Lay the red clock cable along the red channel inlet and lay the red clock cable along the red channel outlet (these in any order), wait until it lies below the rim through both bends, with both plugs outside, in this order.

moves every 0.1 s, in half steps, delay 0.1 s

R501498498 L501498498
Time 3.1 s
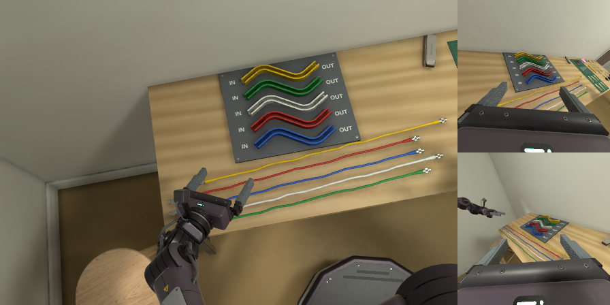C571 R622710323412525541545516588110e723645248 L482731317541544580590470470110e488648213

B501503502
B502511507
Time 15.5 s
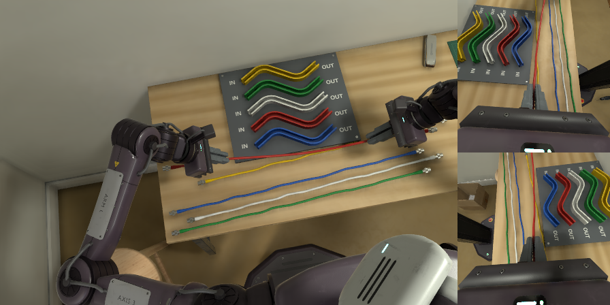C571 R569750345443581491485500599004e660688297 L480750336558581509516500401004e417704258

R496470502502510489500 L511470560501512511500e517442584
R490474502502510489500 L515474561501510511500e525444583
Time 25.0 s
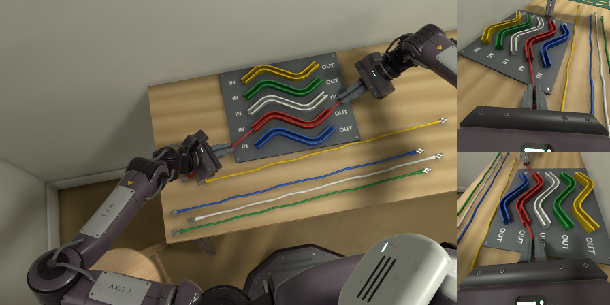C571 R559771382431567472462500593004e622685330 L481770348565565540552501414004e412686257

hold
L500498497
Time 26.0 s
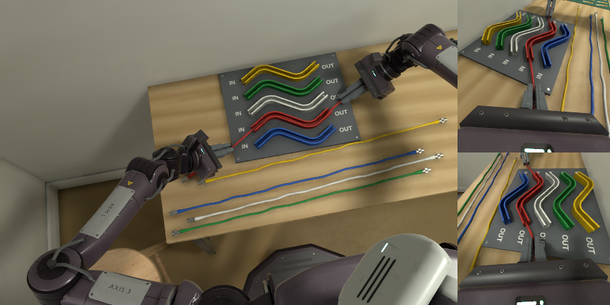C571 R559771382431567472462500593004e622685330 L481770348565565540552501415004e412686257

hold
hold
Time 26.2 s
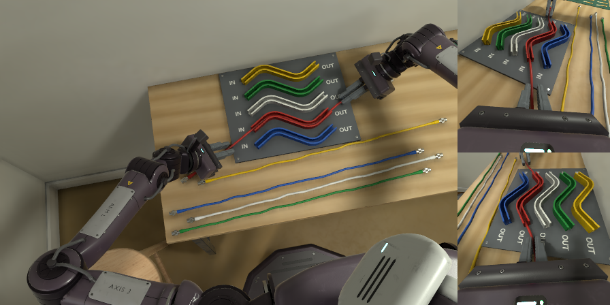C571 R559771382431567472462500593013e622685330 L481770348565565540552501415021e412686257

hold
R503498497500500500505 L500498497500500500505
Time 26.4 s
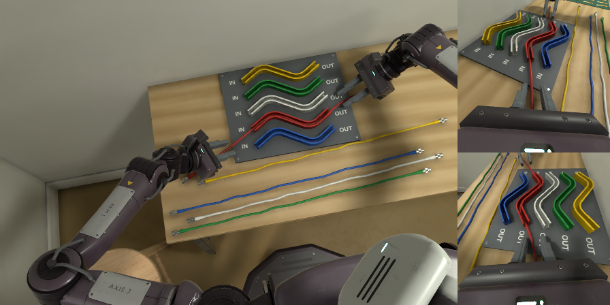C571 R558771382431567472462500593026e622685330 L481770348565565540552501415026e412686257

R503486497 L497488495497502503500
R501468498500500500505 L495474493496502505505
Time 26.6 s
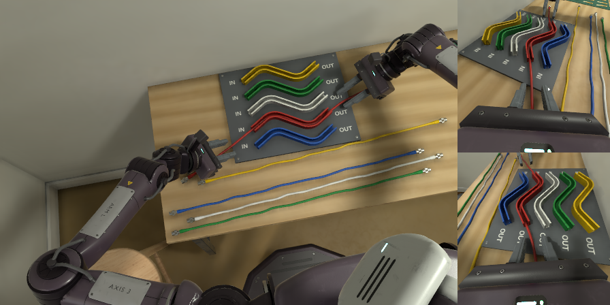C571 R559771382431567472462500593031e622685330 L481770348565565540552501415031e412686257

R500456497 L497458495
R501450496500502500506 L500452494500500500506
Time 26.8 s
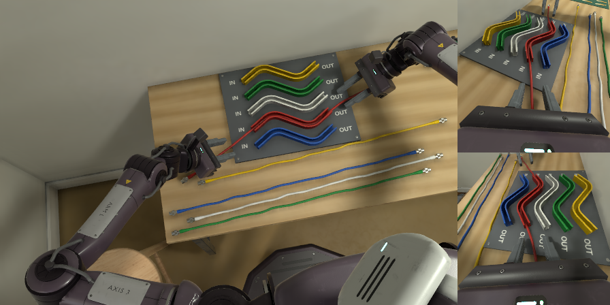C571 R559768382431567472462500593036e623684330 L480768347564566539551500414036e412685256

R509446487500506500500 L499448492500502500500
R520444477500512503506 L496446486498504499506
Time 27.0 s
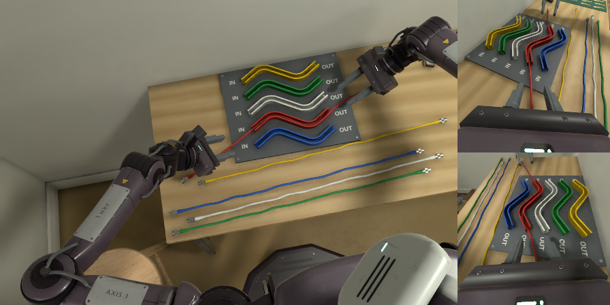C571 R559763382431567472463501593042e625681329 L480763347564566539551500414042e411683254

R534444461500522503500 L493442478500508497500
R546442447500530503506 L491440468501512498506
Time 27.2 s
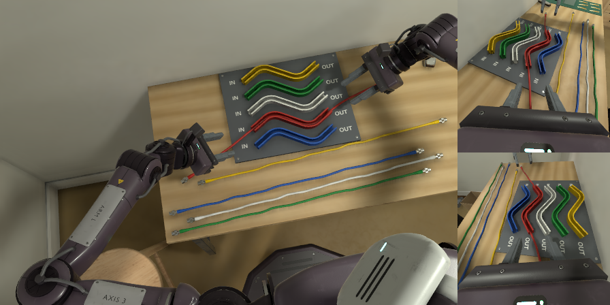C571 R560757380430567475467500594048e632678325 L479757345565566537550500413048e411682252

R553440440499534504500 L489442464500514500500
R553444437499534504506 L486448461498514499506
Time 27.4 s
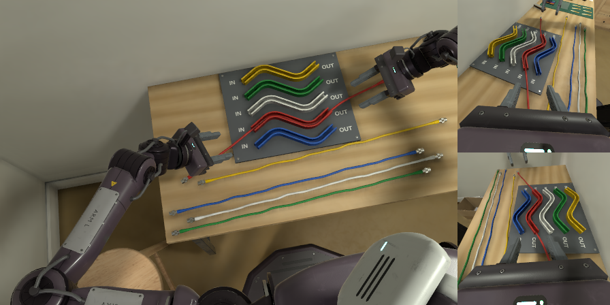C571 R565750374427566484478500598054e646678316 L478750342567566535546500411054e410680247

R545456446499530504500 L487458467500512497500
R534466458500524503500 L490468475500510497500
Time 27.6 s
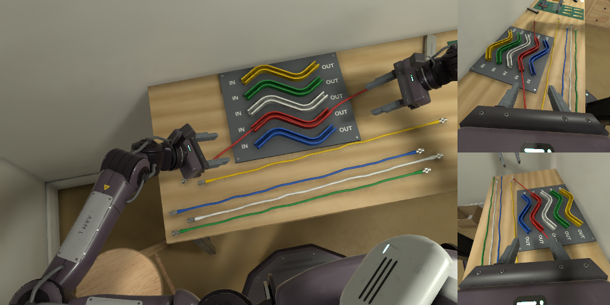C571 R572744368424565494492500600060e657678303 L477744338569566531542499409060e410679244

R518480476500514503500 L493480486
hold
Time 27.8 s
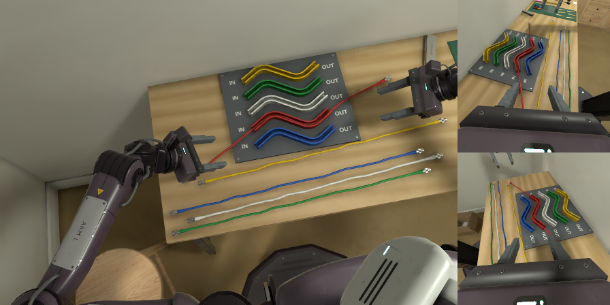C571 R576740363423564502502499600060e663678294 L475741335571565529538499408060e410678241

R501498498
hold
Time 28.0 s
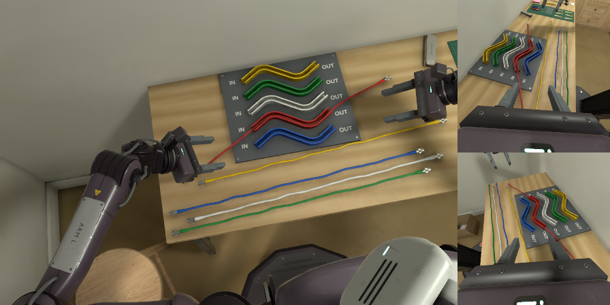C571 R576739362423564503504500600060e664678292 L475740334571565528538499407060e410678241

R500498497
hold
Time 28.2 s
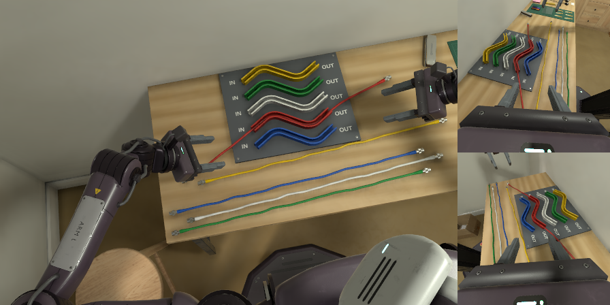C571 R576740362423564503504500600060e664678292 L475740335571565528538499407060e410678241

L501498496
R501498496 L501496496
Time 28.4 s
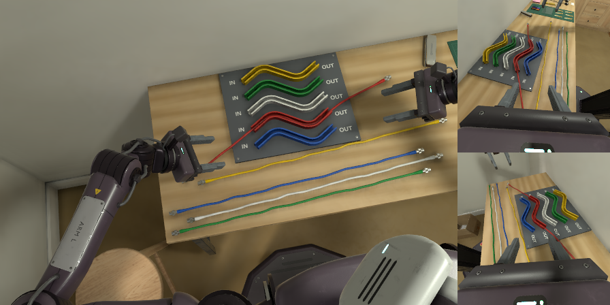C571 R576739362423564503504500600060e664678291 L475740335571565528538499407060e410678241

L501496498
hold
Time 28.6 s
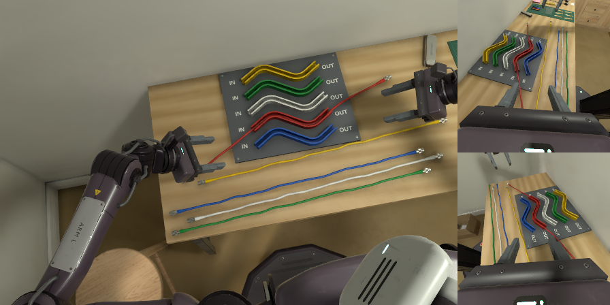C571 R576739362423564503504500600060e664678291 L475740334571565528538499407060e410678241

hold
hold
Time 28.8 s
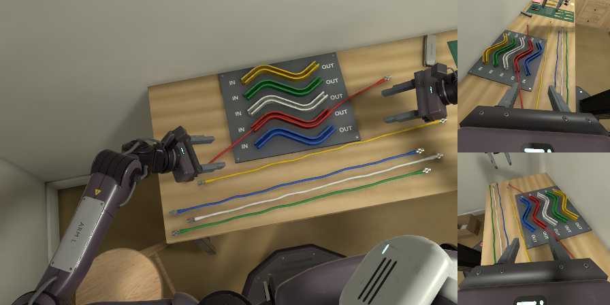C571 R576739362423564503504500600060e664678291 L475739334571565528538499407060e410678241

hold
hold
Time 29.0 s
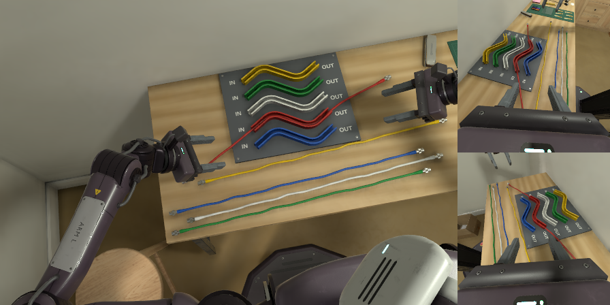C571 R576739362423564503504500600060e664678291 L475739334571565528538499407060e410678241

hold
hold
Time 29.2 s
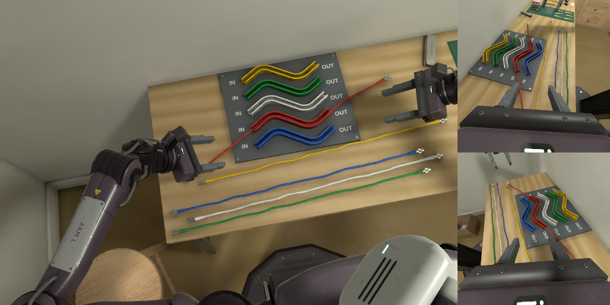C571 R576739362423564503504500600060e664678291 L475739334571565528538499407060e410678241

hold
hold
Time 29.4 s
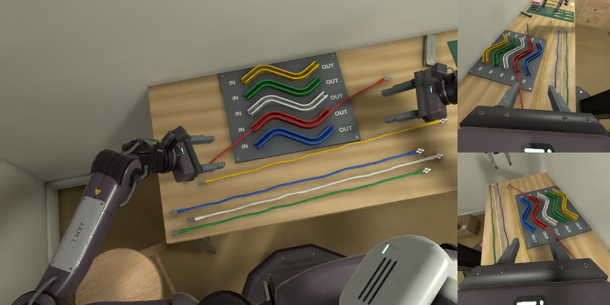C571 R576739362423564503504500600060e664678291 L475739334571565528538499407060e410678241

hold
hold
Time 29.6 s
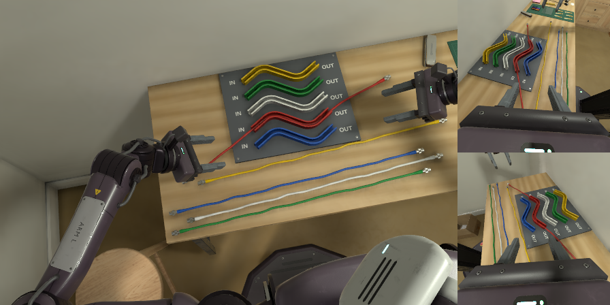C571 R576739362423564503504500600060e664678291 L475739334571565528538499407060e410678241

hold
hold
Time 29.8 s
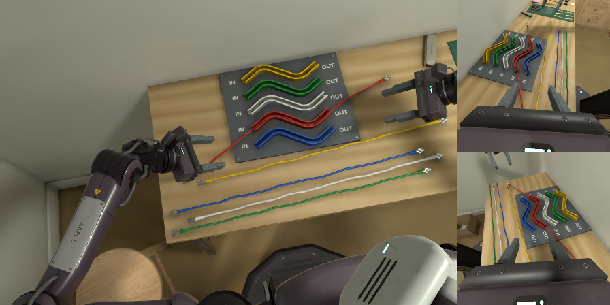C571 R576739362423564503504500600060e664678291 L475739334571565528538499407060e410678241

hold
hold
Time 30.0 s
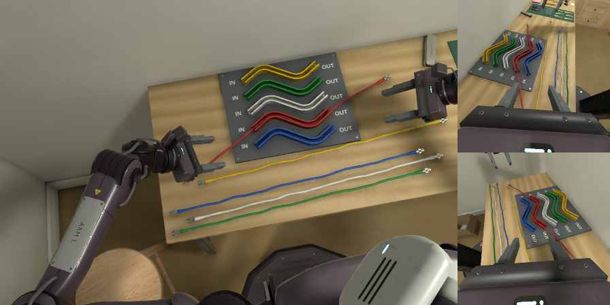C571 R576739362423564503504500600060e664678291 L475739334571565528538499407060e410678241

hold
hold
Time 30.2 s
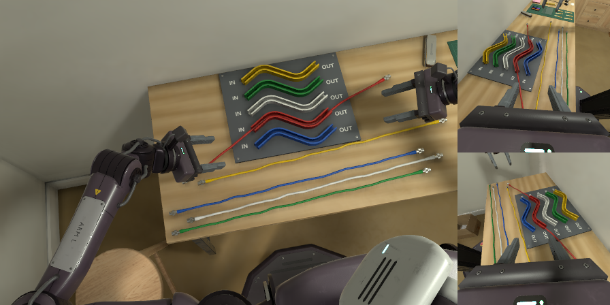C571 R576739362423564503504500600060e664678291 L475739334571565528538499407060e410678241

hold
hold
